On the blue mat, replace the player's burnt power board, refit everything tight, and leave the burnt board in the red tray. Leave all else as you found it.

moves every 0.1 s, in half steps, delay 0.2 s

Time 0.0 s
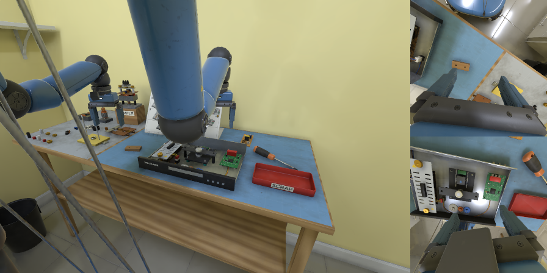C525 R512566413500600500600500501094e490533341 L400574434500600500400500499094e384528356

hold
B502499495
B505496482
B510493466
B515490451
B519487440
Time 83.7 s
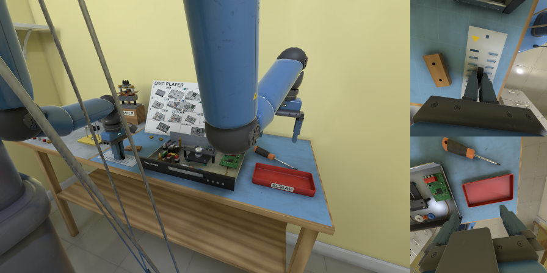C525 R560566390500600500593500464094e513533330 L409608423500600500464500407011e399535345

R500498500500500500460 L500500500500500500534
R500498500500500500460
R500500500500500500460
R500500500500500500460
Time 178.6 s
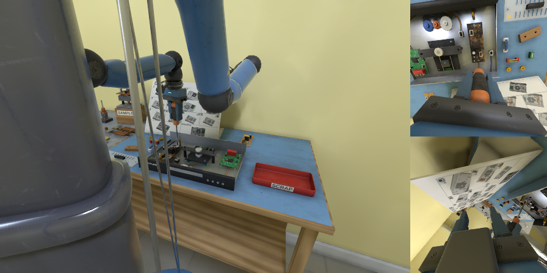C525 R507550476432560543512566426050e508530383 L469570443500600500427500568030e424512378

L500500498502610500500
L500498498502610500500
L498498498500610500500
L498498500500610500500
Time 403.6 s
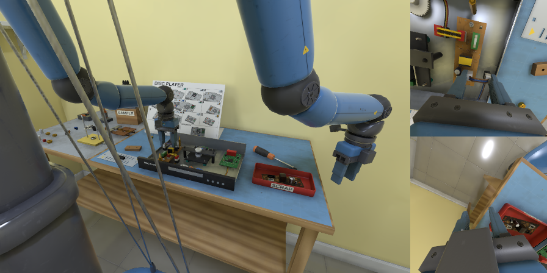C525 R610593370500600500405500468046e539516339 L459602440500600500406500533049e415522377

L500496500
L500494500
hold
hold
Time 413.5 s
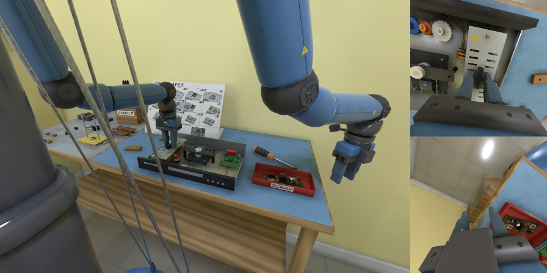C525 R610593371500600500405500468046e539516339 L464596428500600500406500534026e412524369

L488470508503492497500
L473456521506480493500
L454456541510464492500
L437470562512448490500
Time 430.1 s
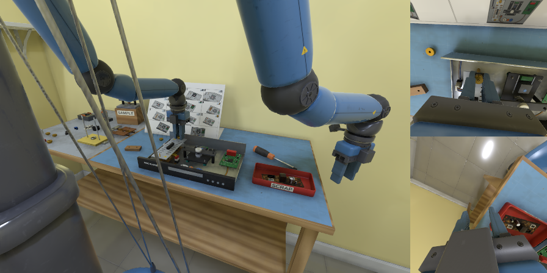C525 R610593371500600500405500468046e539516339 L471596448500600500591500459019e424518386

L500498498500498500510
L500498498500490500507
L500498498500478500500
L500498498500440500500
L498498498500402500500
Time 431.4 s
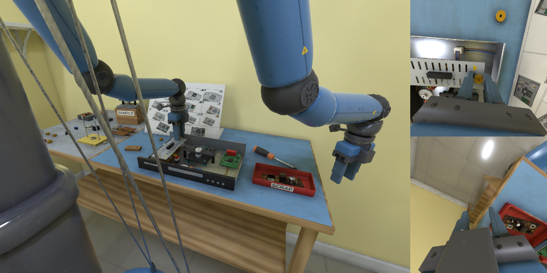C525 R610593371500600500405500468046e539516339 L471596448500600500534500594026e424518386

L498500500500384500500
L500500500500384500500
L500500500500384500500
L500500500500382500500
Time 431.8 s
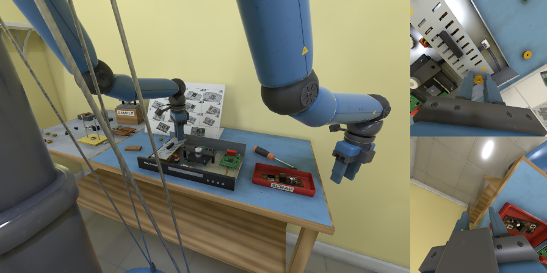C525 R610593371500600500405500468046e539516339 L471596448500600500449500586026e424518386

L500498500500382500500
L500498500500384498500
L500500500500384498500
L500500500500384500500
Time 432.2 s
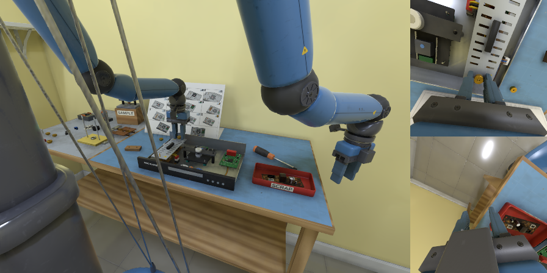C525 R610593371500600500405500468046e539516339 L471596448500600500400500504026e424518386

L500498500500384500500
L500500500500382500500
L498500500500382500500
L500500500500384500500
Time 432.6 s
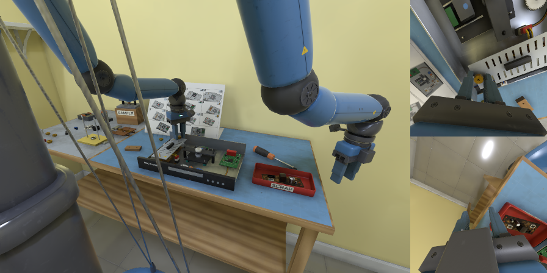C525 R610593371500600500405500468046e539516339 L471596448500600500433500425026e424518386

L500500498500384500500
L500498500500384500500
L500498500500384500500
L500500500500390500500
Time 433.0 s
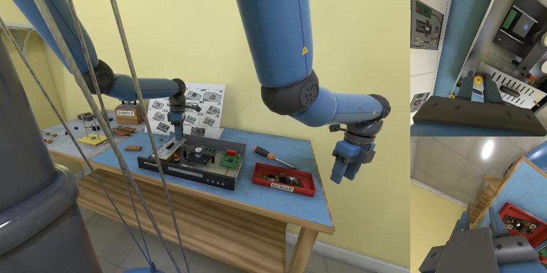C525 R610593371500600500405500468046e539516339 L471596448500600500515500401026e424518386

L500500500500432500500
L500500500500476500500
hold
hold
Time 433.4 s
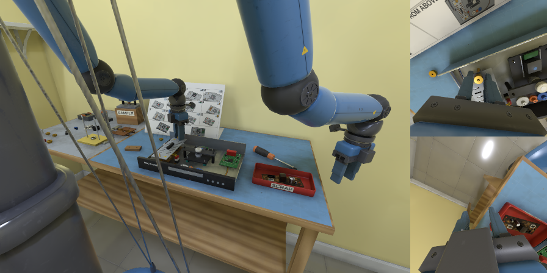C525 R610593371500600500405500468046e539516339 L471596448500600500563500422026e424518386

L500498500500506500489
L500498500500514500500
L500500500500522500500
L498500500500534500500
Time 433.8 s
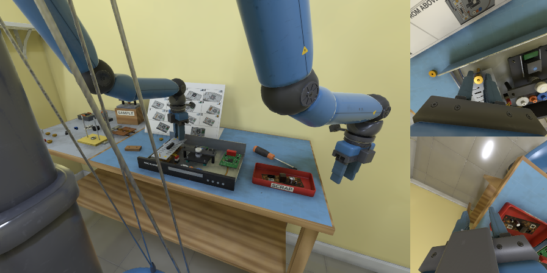C525 R610593371500600500405500468046e539516339 L471596448500600500561500420026e424518387

L498498500500566500500
L500498498500598500500
L500498498500612500500
L500498500500614498495
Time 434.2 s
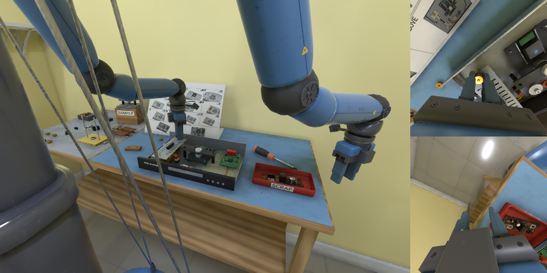C525 R610593371500600500405500468046e539516339 L471596448500600500525500403019e424518386

L500498500500614498500
L500498500500614500500
L500498500500614500500
L500498500500616500500
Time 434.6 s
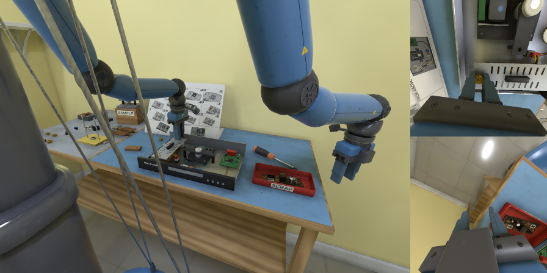C525 R610593371500600500405500468046e539516339 L471596448500600500443500418019e424518386

L500498500500616500500
L500498500500614500500
L500498500500614500500
L500498500500614500500
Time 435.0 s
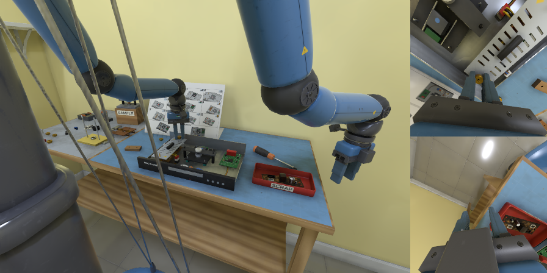C525 R610593371500600500405500468046e539516339 L471596448500600500400500491019e424518386

L500498500500614500500
L500498500500614500500
L500498500500616500500
L500498500500616500500
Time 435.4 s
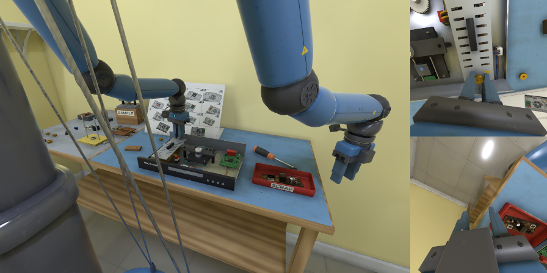C525 R610593371500600500405500468046e539516339 L471596448500600500428500570019e424518386

L500498500500614500500
L500498500500614500500
L500498498500614500500
L500498498500614500500
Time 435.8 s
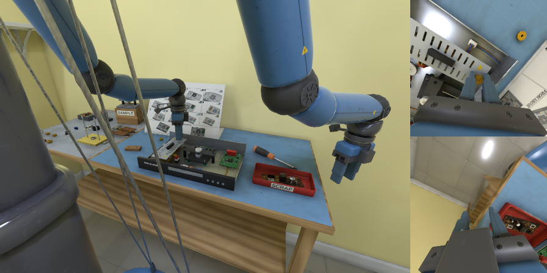C525 R610593371500600500405500468046e539516339 L471596448500600500507500600019e424518386

L500498498500614500500
L500498498500614500500
L500498498500616500500
L500498498500616500500
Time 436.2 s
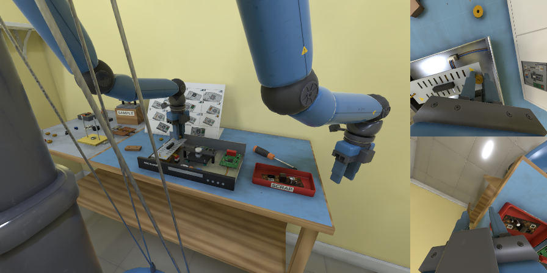C525 R610593371500600500405500468046e539516339 L471596448500600500580500560019e424518386

L500498498500616500500
L500498498500606500500
L500498498500566500500
L500498498500524500500
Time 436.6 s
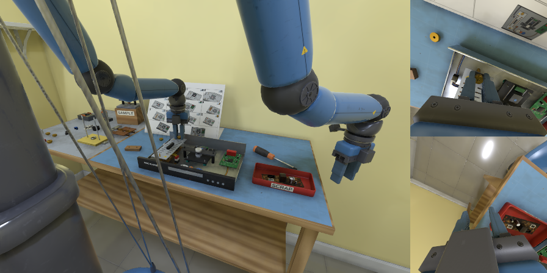C525 R610593371500600500405500468046e539516339 L471596448500600500595500469019e424518386

hold
hold
L500498498500492500510
L500498498500476500507
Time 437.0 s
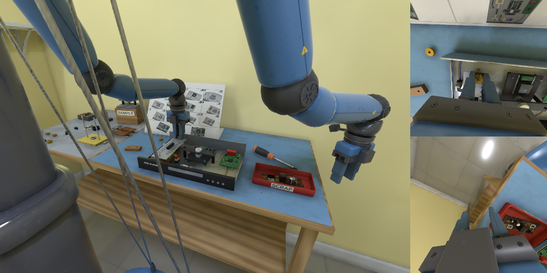C525 R610593371500600500405500468046e539516339 L471596448500600500591500459019e424518386

L500498498500438500500
L500498498500402500500
L498498500500386500500
L498500500500384500500
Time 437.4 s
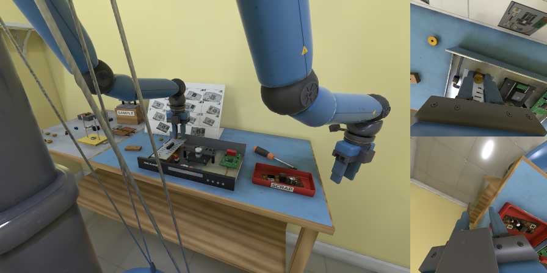C525 R610593371500600500405500468046e539516339 L471596448500600500600500501026e424518386

L500500500500382500500
L500500500500382500500
L500500500500384500500
L500498500500384500500
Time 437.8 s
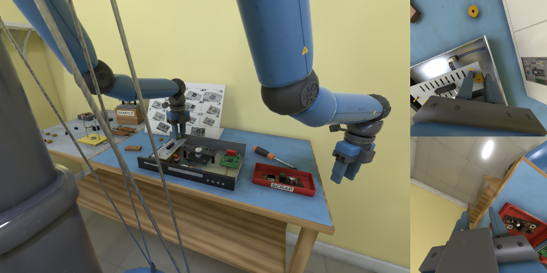C525 R610593371500600500405500468046e539516339 L471596448500600500563500578026e424518386

L500498500500382500500
L500500500500384500500
L498500500498384500500
L500498500500382500500
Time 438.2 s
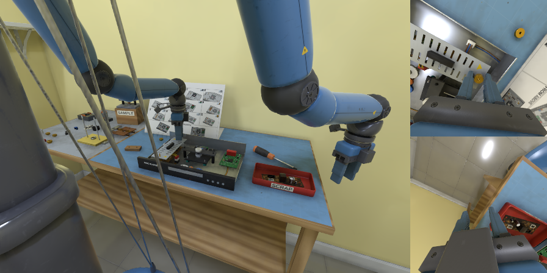C525 R610593371500600500405500468046e539516339 L471596448500600500490500600026e424518386

L500500500500382500500
L500500500500384500500
L500500500500384500500
L500498500500384500500
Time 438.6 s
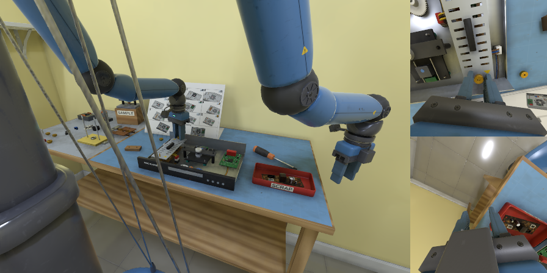C525 R610593371500600500405500468046e539516339 L471596448500600500417500556026e424518386

L500498500500384500500
L500500500500382500500
L498500498500382500500
L498500500500384500500
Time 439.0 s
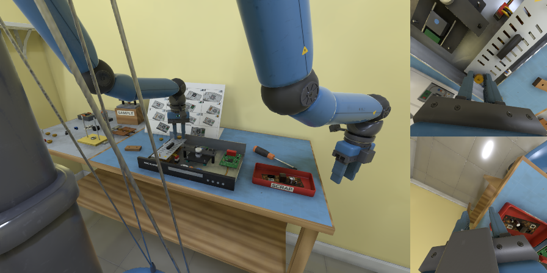C525 R610593371500600500405500468046e539516339 L471596448500600500408500461026e424518387

L500500500500384500500
L500500500502384500500
L500498500502382500500
L500498500500382500500
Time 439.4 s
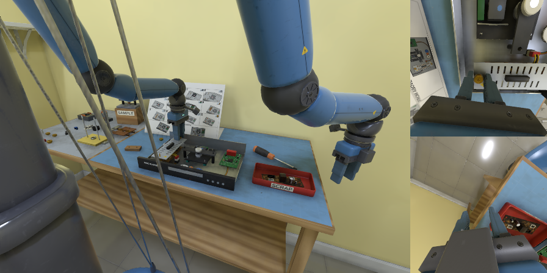C525 R610593371500600500405500468046e539516339 L471596448500600500461500408026e424518387

L500500500500384500500
L500500500500392500500
L500500500500432500500
hold
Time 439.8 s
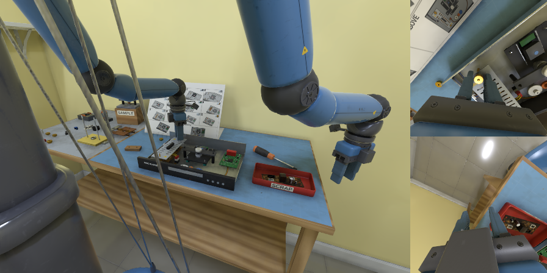C525 R610593371500600500405500468046e539516339 L471596448500600500554500416026e424518386

hold
hold
L500498498500506500489
L500498498500512500500
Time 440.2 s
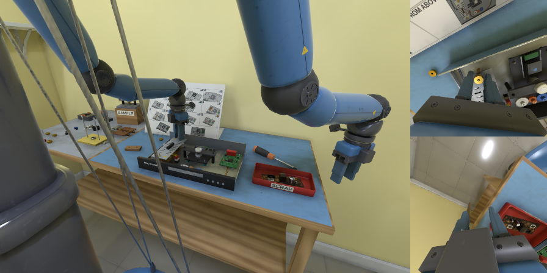C525 R610593371500600500405500468046e539516339 L471596448500600500563500422026e424518387

L500500500500522500500
L498500500500534500500
L498500500500566500500
L500500500500598500500
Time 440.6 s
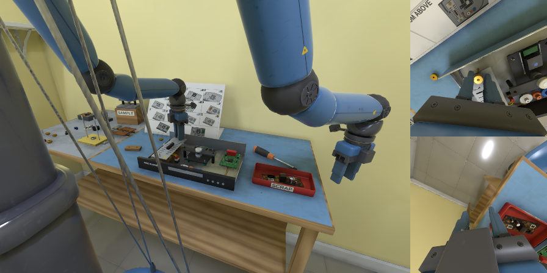C525 R610593371500600500405500468046e539516339 L471596448500600500549500413019e424518386

L500500500500612500500
L500500500500614500495
L500500500500614500500
L500500500500614500500
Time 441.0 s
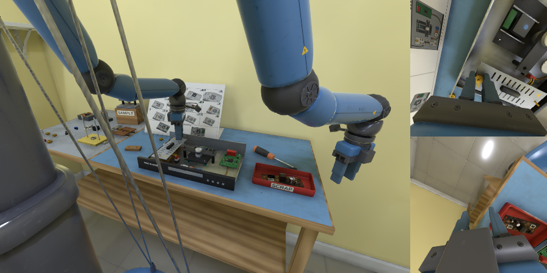C525 R610593371500600500405500468046e539516339 L471596448500600500482500402019e424518386

L500500500500614500500
L500498500500614500500
L500498500500614500500
L500498500500616500500
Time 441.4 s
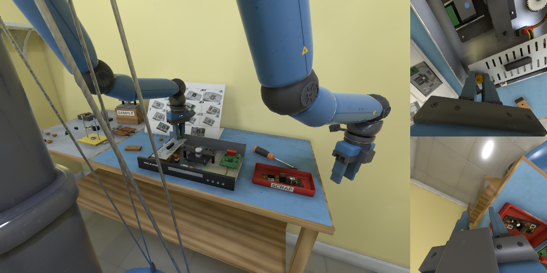C525 R610593371500600500405500468046e539516339 L471596448500600500414500449019e424518386

L500498500500616500500
L500498500500614500500
L500498500500614500500
L500498500500616500500
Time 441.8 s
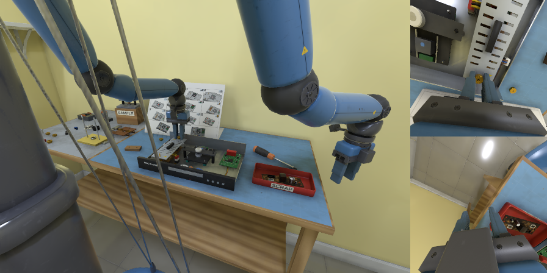C525 R610593371500600500405500468046e539516339 L471596448500600500410500543019e423519386

L500498500500614500500
L500498500500614500500
L500498500500614500500
L500498500500616500500
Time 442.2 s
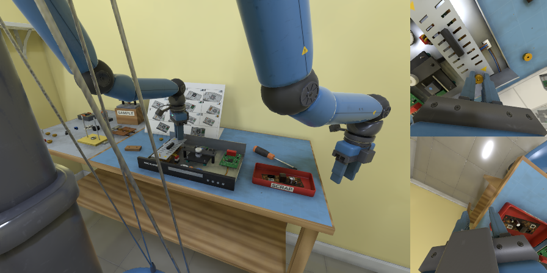C525 R610593371500600500405500468046e539516339 L471596448500600500474500597019e423518386

L500498500500616500500
L500498500500614500500
L500498500500614500500
L500498498500614500500
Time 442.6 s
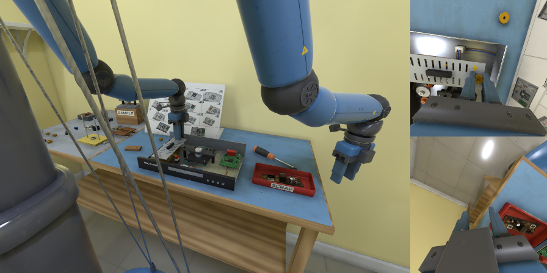C525 R610593371500600500405500468046e539516339 L471596448500600500557500582019e424518386

L500498498500614500500
L500498500500614500500
L500498500500616500500
L500498500502608500500
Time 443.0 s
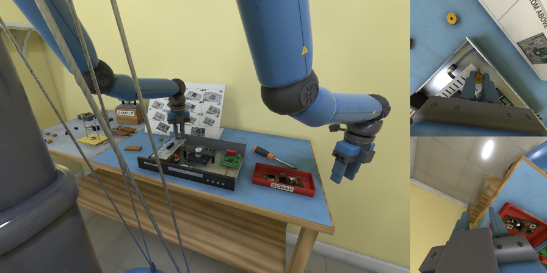C525 R610593371500600500405500468046e539516339 L471596448500600500598500520019e424518386

L500498500500566500500
L500498500500524500500
hold
hold
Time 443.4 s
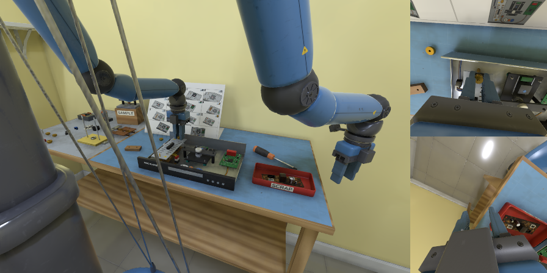C525 R610593371500600500405500468046e539516339 L471596448500600500591500460019e424518386

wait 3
L500496500
hold
hold
L500496500500492500510
L500496500500478500507
L500496500500440500500
L500498498500402500500
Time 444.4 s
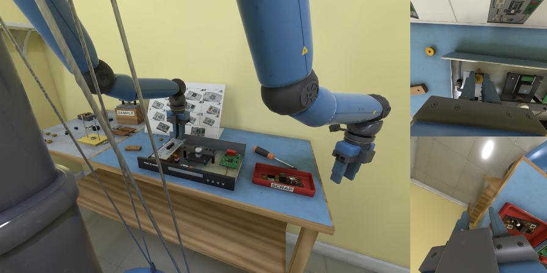C525 R610593371500600500405500468046e539516339 L471596448500600500592500461019e424518386

L498500498500386500500
L498500498500384500500
L498500500500384500500
L500500500500384500500
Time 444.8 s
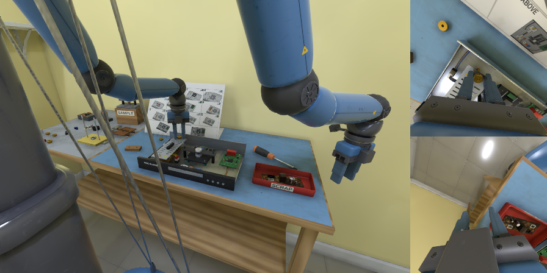C525 R610593371500600500405500468046e539516339 L471595448500600500594500534026e424518386

L500500500500384500500
L500500500500384500500
L500500500500382500500
L500500500500382500500
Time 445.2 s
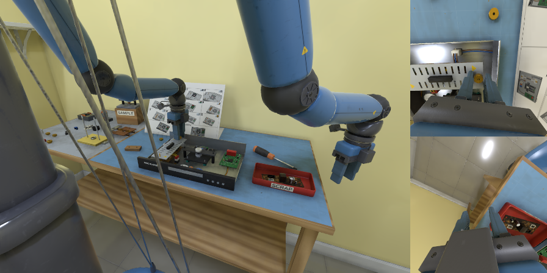C525 R610593371500600500405500468046e539516339 L471596448500600500534500594026e424518386

L500500500500384500500
L500498498500384500500
L500498498500384500500
L498500500500384500500
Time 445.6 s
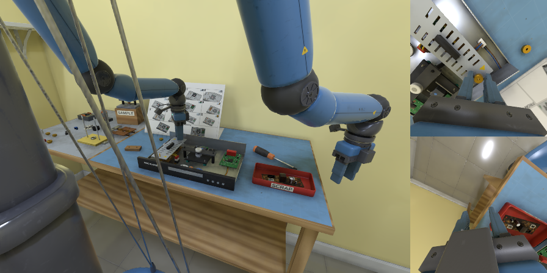C525 R610593371500600500405500468046e539516339 L471596448500600500459500591026e424518386

L498500500500382500500
L500500500500382500500
L500500500500384500500
L500498500500384498500
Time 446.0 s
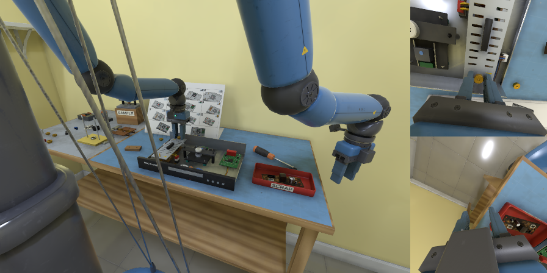C525 R610593371500600500405500468046e539516339 L471596448500600500403500526026e424518386

L500498500500382498500
L500500500500382500500
L500500500500384500500
L500500500500384500500
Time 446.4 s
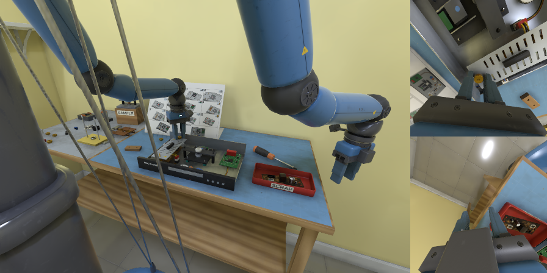C525 R610593371500600500405500468046e539516339 L471596448500600500426500433026e424518386

L500500500500384500500
L500498500500384500500
L500498500500382500500
L498500500500390500500
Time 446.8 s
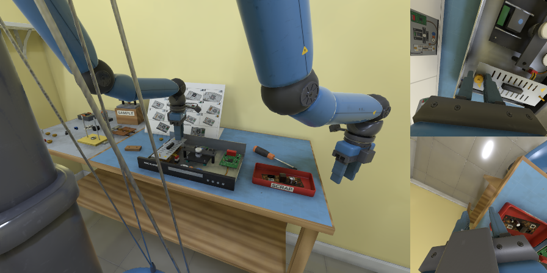C525 R610593371500600500405500468046e539516339 L471596448500600500493500400026e424518386

L498500500500432500500
hold
hold
hold
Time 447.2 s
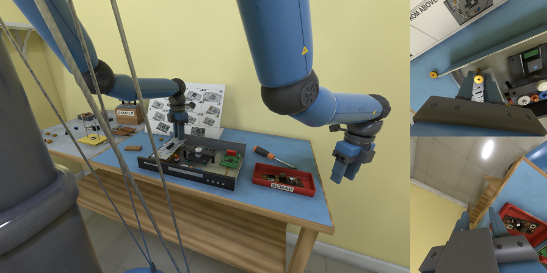C525 R610593371500600500405500468046e539516339 L471596448500600500562500421026e424518386

L500500498500506500474
L500500498500512500500
L500500500500522500500
L500498500500534500500
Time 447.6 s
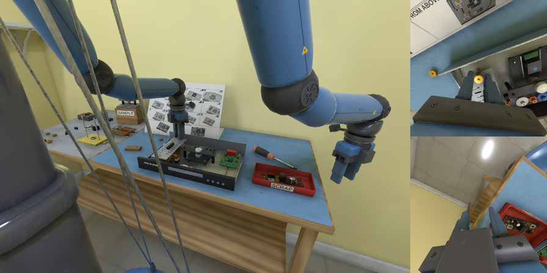C525 R610593371500600500405500468046e539516339 L471596448500600500560500420026e424518386

L500498500500564500500
L500498500500594500500
L500498500500606500500
L500498500500608500500
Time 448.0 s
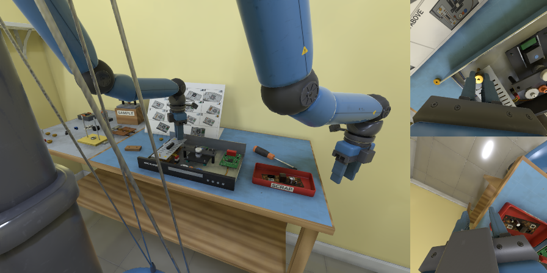C525 R610593371500600500405500468046e539516339 L471596448500600500535500406017e424518386

L500498500500608500500
L500498500500608500500
L500498500500610500500
L500498500500608500500
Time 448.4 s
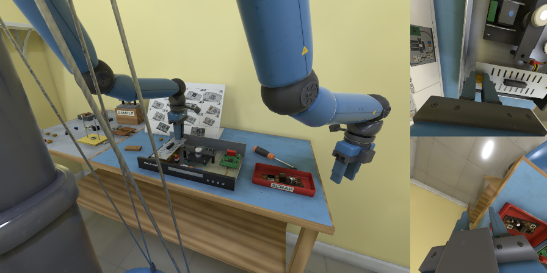C525 R610593371500600500405500468046e539516339 L471596448500600500448500415017e424518386

L500498500500608500500
L500498500500610500500
L500498500500610500500
L500498500500608500500
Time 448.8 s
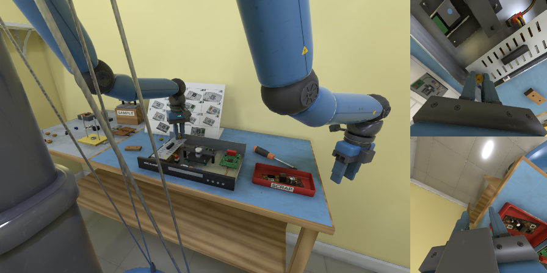C525 R610593371500600500405500468046e539516339 L471596448500600500402500480017e424518386

L500498500500608500500
L500498500500610500500
L500498500500610500500
L500498500500606500500
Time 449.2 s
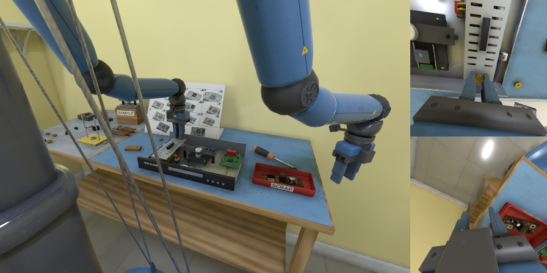C525 R610593371500600500405500468046e539516339 L471596448500600500419500558017e424518386

L500500500500486500500
hold
hold
hold
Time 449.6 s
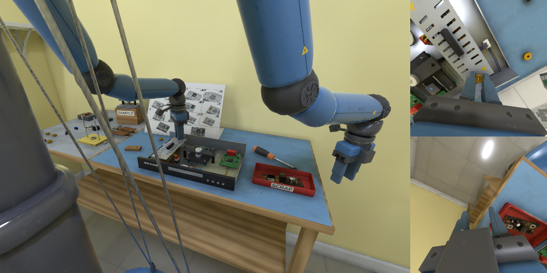C525 R610593371500600500405500468046e539516339 L471596448500600500445500584017e424518386

hold
L498500500500524500500
L498500500500552500500
L498500500500564500500
